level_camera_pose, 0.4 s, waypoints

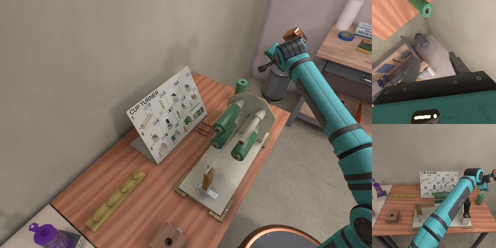R 387 560 859, 12 62 78, -71 -49 50, 72. Base. Camera 948, 1 76 65, 100 -2 0
R597640465512562578429451550072 B500500500

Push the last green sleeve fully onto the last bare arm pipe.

R595647470505565576447437557076
